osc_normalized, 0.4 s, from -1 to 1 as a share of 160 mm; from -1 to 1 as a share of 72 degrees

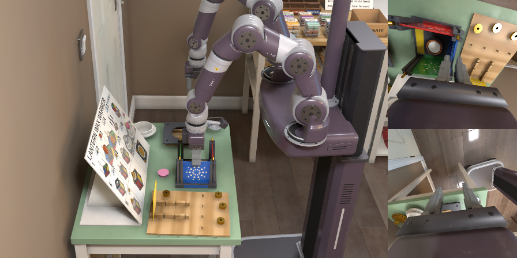R 346 -348 103, 0 0 -100, -100 9 0, 48. L 394 120 115, -1 0 -100, 9 100 0, 16. Base. Camera 552 1551 1213, -9 -82 -56, -100 9 1

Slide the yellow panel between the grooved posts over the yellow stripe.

[0.000, 0.000, 0.000, 0.000, 0.000, 0.000, -0.02, 0.129, 0.113, 0.140, 0.000, -0.004, 0.177, 0.60, 0.000, 0.000, 0.000]
